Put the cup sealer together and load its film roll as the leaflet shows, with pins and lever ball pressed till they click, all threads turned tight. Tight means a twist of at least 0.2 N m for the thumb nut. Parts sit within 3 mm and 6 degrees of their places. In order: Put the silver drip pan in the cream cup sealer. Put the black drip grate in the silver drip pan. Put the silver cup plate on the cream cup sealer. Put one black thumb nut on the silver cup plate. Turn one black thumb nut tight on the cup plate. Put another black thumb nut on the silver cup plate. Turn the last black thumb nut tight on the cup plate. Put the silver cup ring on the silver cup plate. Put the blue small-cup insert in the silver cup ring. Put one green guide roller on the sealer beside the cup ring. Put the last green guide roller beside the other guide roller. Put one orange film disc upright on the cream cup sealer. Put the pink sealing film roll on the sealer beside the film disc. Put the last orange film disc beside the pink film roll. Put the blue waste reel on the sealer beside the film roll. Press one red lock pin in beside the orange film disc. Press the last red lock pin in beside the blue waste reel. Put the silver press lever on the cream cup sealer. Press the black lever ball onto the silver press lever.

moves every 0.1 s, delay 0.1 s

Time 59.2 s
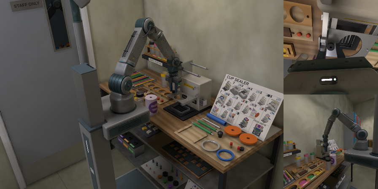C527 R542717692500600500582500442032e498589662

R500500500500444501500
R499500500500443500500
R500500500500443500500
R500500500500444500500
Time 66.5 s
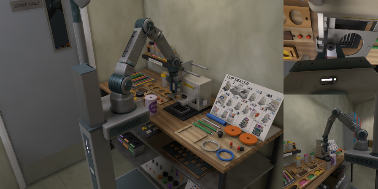C527 R542717692499600500577500436032e497589662

R499500500500443500500
R500500499500443501500
R501500500500444501500
R500500500500444501500
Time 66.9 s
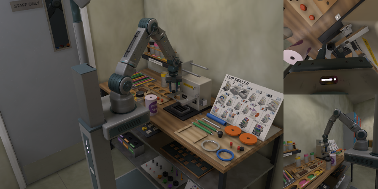C527 R542717692500600500599500513032e503588657

R499500500500444500500
R500500499500445500500
R500500500500453501500
R500501500500464501500e508502492
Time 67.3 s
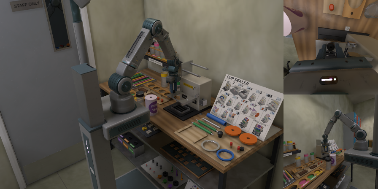C527 R542717692500600499560500580032e509588650

R500501500501479500500
R499500500
R500499500500499500500
R500500500500500500491
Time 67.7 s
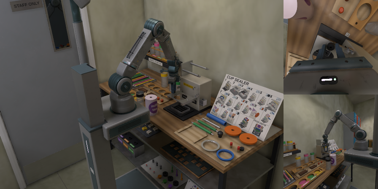C527 R542717692500600500538500593032e511589648

hold
hold
hold
R500500500500502500500
R500500500500512500496
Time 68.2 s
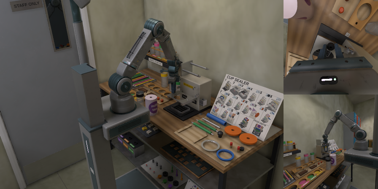C527 R542717692500600500538500593026e511589648

R500500500500524500500
R500500500500539500500
R500500500500550500500
R500500500500555500500
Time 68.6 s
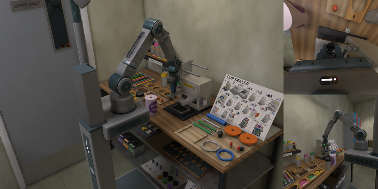C527 R542717692500600500565500576026e509588650

R500499500499556499500
R500499500499557499500
R500499500500557499500
R500499500500556499500e484501516
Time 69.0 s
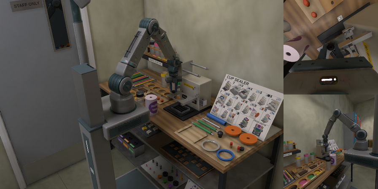C527 R542717692500600499600500505026e503588656

R500499500500556499500
R500499500500556499500
R500499500500556499500
R500499500500557500500
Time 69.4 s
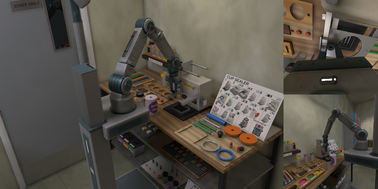C527 R542717692500600500572500431026e497589662

R500499500500557500500
R500499500500556499500e482506518
R500498500500556499500
R500498501500557499500
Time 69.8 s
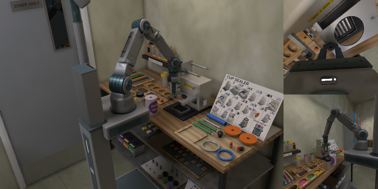C527 R542717692499600500499500400026e491591669

R500498501500557500500
R500498501500556499500
R501498501500556499500
R501498501500556499500
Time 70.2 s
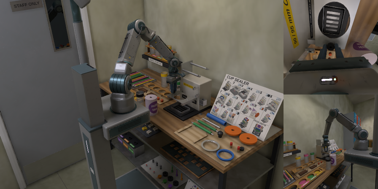C527 R542717692500600500426500433026e484595676

R501498501500555499500e483513516
R501498501500547499500
R501498501501537499500
R501498501501521499500
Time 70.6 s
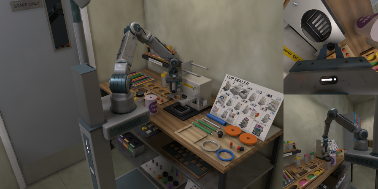C527 R542717691500600499400500502026e478600682

hold
R501498501500501500500
hold
hold
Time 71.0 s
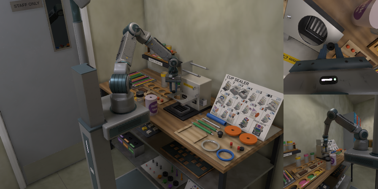C527 R542717691500600500402500522026e476601683

R500500500500500500500
hold
hold
hold
R500500500500500500500
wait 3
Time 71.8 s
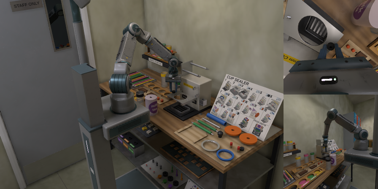C527 R542717691500600499403500522026e476601683

hold
R500500500500500500510
R500500500500500500506
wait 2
R500499500500492500500
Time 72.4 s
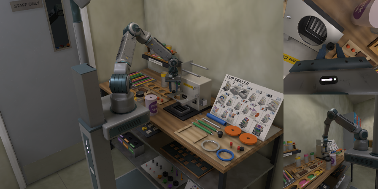C527 R542717692500600499403500522032e476601683

R501498500500480500500
R501498500501466500500
R500500500500454500500
R500500500500446501500
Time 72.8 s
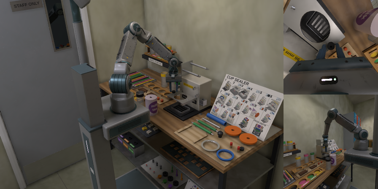C527 R542717692500600500400500496032e479599681

R500500500500444501500
R500500500500444501500e514490486
R499500500500443500500
R499500500500443500500
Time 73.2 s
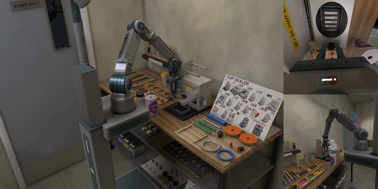C527 R542717692500600500432500426032e485594674

R500500499500444501500
R501500499500444501500
R500500500500443501500
R500500500500443501500
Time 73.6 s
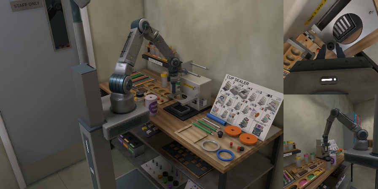C527 R542717692500600500508500400032e492591668

R500500500500444501500e512497487
R500500500500444500500
R499500500500444500500
R500500499500443501500
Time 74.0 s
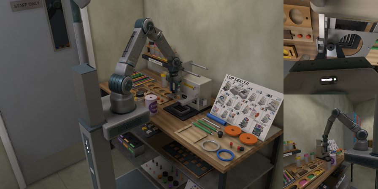C527 R542717692500600500578500438032e497589662

R500500499500443501500
R500500500500444501500
R499500500500444501500
R500500500500444500500
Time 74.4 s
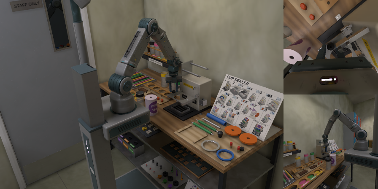C527 R542717692500600499599500515032e504588655

R500500500501444500500
R500500500501449501500
R500500500500459501500e510501491
R500500500500473500500
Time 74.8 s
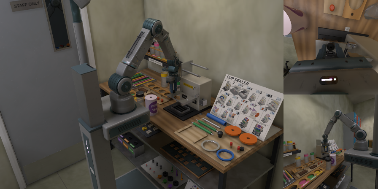C527 R542717692500600500559500581032e510589649

R499500500500487500500
hold
hold
R501500500500501500491
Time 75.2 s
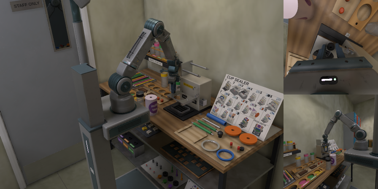C527 R542717692500600500537500593032e511589648

hold
hold
hold
R500500500500507500496
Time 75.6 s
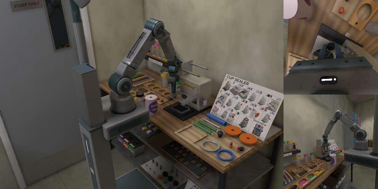C527 R542717692500600500538500593026e511589648

R500500500500519500500
R500500500500533499500
R500500500500546499500
R500500500499554499500
